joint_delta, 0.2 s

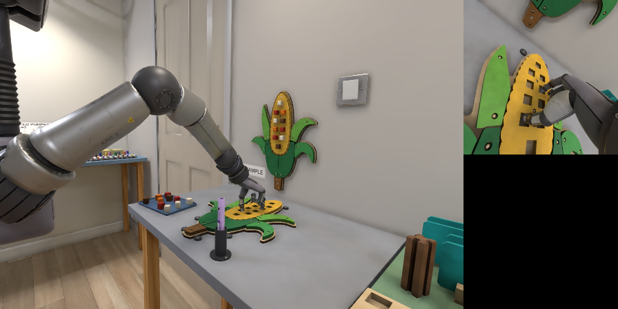R joints 133 18 20 88 -80 -36 85, 620 -178 19, 3 5 -100, 89 -45 0, 34, tips 13 7 105, 13 70 106, 5 38 52, -8 36 47. Torso joints 607. Base. Camera 99 -676 286, 65 75 -13, 76 -65 2

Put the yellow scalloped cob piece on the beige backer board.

R500500500500500500500506t500495500i500504500m500500502r500500501
